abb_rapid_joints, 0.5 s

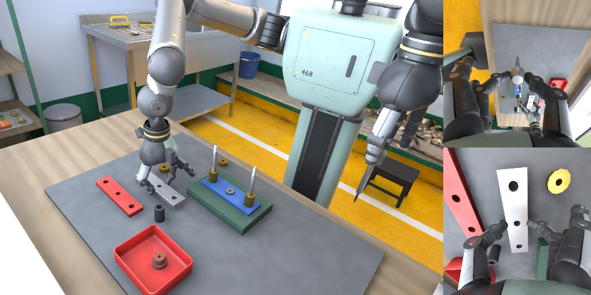R joints 110 27 -125 84 -67 20 -27, 603 -213 36, -1 0 -100, -99 12 1, 32, tips 0 -25 144, 23 91 138, 0 24 146, -23 91 138. L joints 148 28 -131 99 -75 47 -39, 518 213 296, 1 -1 -100, 99 -13 1, 20, tips 0 21 145, 23 -78 145, 0 -17 146, -23 -78 145. Torso joints 673. Base. Camera 998 221 532, -71 -46 -54, -59 81 8
T_ROB_R: MoveAbsJ [109.8,27.4,-124.6,84.4,-66.5,20.0,-27.1], vmax, fine, tool0;
T_ROB_R: g_MoveTo 31.6;
T_ROB_R: Set_thumb [0.0,-25.3,144.4];
T_ROB_R: Set_index [23.0,91.5,138.0];
T_ROB_R: Set_middle [0.0,23.9,146.2];
T_ROB_R: Set_ring [-23.0,91.2,138.3];
T_ROB_L: MoveAbsJ [148.1,27.9,-131.3,98.7,-75.0,46.7,-38.9], vmax, fine, tool0;
T_ROB_L: g_MoveTo 20.2;
T_ROB_L: Set_thumb [0.0,20.6,144.6];
T_ROB_L: Set_index [23.0,-77.9,144.8];
T_ROB_L: Set_middle [0.0,-17.3,146.2];
T_ROB_L: Set_ring [-23.0,-78.0,144.7];
Set_torso [672.7];
Set_base [0.0,0.0,0.0];

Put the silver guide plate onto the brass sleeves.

T_ROB_R: MoveAbsJ [120.7,26.2,-122.6,86.6,-74.0,27.9,-26.9], vmax, fine, tool0;
T_ROB_R: g_MoveTo 16.6;
T_ROB_R: Set_thumb [0.0,-4.7,136.0];
T_ROB_R: Set_index [23.0,80.3,144.0];
T_ROB_R: Set_middle [0.0,-6.7,132.6];
T_ROB_R: Set_ring [-23.0,86.1,141.1];
T_ROB_L: MoveAbsJ [148.1,28.0,-131.3,98.8,-75.1,46.7,-38.9], vmax, fine, tool0;
T_ROB_L: g_MoveTo 5.3;
T_ROB_L: Set_thumb [0.0,7.6,139.6];
T_ROB_L: Set_index [23.0,-78.8,144.6];
T_ROB_L: Set_middle [0.0,2.4,137.4];
T_ROB_L: Set_ring [-23.0,-78.8,144.6];
